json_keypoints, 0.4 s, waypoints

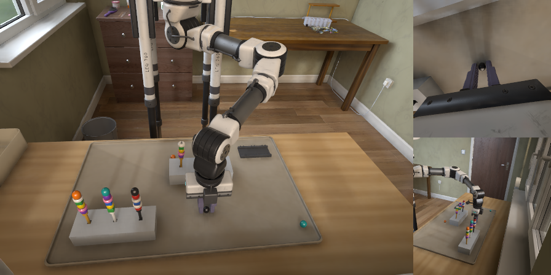R 796 38 801, 0 0 -100, 0 100 0, 19. Base. Camera 1180 -34 1366, -76 12 -63, 11 99 5
{"arm": {"points": [795.7, 37.8, 921.2, 795.6, 18.4, 801.2, 795.6, 57.5, 801.3]}, "base": [0.0, 0.0, 0.000]}

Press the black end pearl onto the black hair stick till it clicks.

{"arm": {"points": [793.7, 38.9, 930.2, 793.7, 29.1, 810.2, 793.7, 49.1, 810.2]}, "base": [-0.3, 0.1, 0.000]}
